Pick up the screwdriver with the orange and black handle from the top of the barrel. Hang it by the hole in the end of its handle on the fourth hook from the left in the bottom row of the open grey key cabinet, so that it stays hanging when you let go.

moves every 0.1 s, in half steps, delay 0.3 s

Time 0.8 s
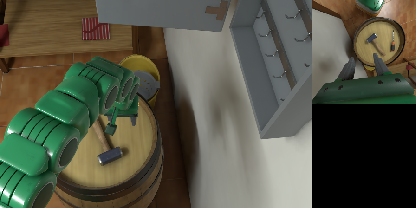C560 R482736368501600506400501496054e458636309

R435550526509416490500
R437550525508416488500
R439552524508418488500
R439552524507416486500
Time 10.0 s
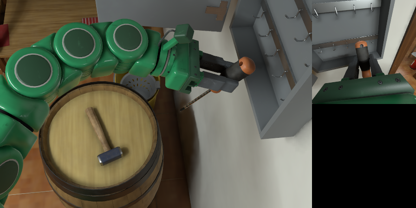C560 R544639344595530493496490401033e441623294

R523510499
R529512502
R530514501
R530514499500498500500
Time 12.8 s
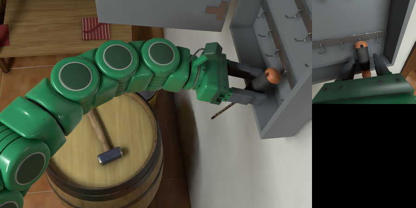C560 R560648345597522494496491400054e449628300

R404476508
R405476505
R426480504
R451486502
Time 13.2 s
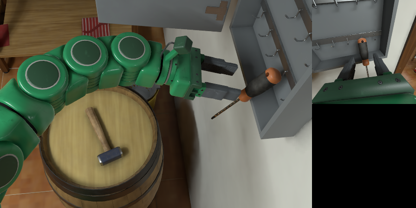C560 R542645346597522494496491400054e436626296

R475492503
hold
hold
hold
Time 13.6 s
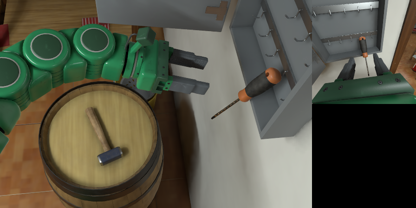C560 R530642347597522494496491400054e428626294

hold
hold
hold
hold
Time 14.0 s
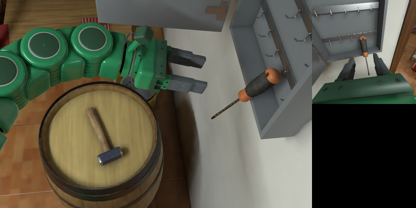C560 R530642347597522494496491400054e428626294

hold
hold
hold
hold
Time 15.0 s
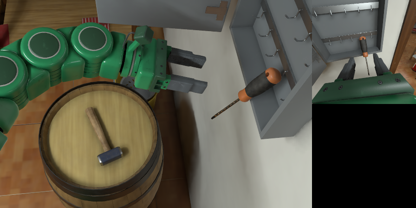C560 R530642347597522494496491400054e428626294

done
